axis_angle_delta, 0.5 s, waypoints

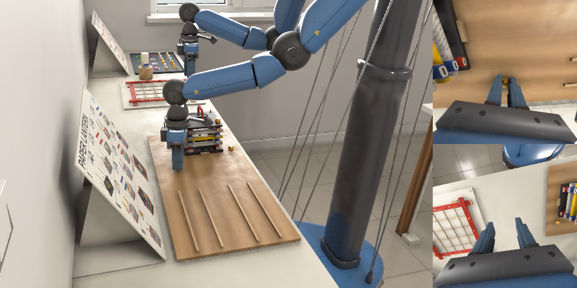R 451 -343 169, 1 0 -100, 0 100 0, 45. L 566 57 28, 0 0 -100, 26 96 0, 17. Base. Camera 721 1027 611, -24 -85 -47, -97 25 3

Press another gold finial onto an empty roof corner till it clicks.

right position: 0.0 0.0 0.0
left position: -0.2 -0.3 2.7; rotation: -0.77 -0.63 -0.11 0.6; gripper: 1.0
base: 0.0 0.0 0.0
